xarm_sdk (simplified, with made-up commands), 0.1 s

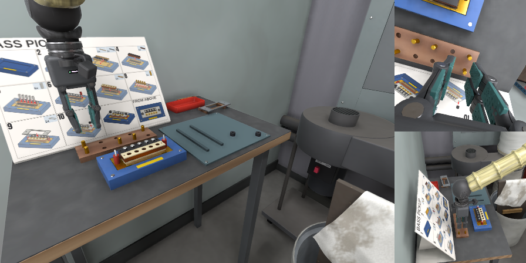R 939 -254 84, -1 -1 -100, 25 97 -1, 29. Camera 455 -71 274, 55 -71 -44, -79 -62 1
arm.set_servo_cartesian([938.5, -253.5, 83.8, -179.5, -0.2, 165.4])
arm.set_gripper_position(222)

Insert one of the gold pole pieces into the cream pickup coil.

arm.set_servo_cartesian([970.3, -245.0, 68.7, -179.7, 0.3, 165.5])
arm.set_gripper_position(159)
